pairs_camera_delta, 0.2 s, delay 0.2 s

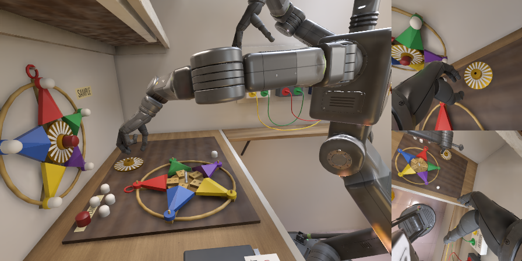R 212 -299 683, 44 87 21, -87 35 35, 96, tips 15 -12 123, 21 106 124, 4 106 125, -13 107 122, -28 104 102. L -210 64 663, 5 95 31, 96 -14 26, 32, tips 15 -23 124, 24 -70 125, 6 -71 125, -10 -40 66, -21 -39 59. Base. Camera 1211, -4 -95 -31

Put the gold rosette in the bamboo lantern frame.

R: position x=-1 y=+0 z=+1 | L: position x=-46 y=+8 z=+44 rotation rx=-0.3 ry=-7.5 rz=-1.8 grip=+1 thumb thumb_x=+0 thumb_y=+0 thumb_z=+0 index index_x=+0 index_y=+0 index_z=+0 middle middle_x=+0 middle_y=+0 middle_z=+0 ring ring_x=+0 ring_y=+0 ring_z=+0 little little_x=+0 little_y=+0 little_z=+0 | base forward=+0 left=+0 turn_left=+0.0
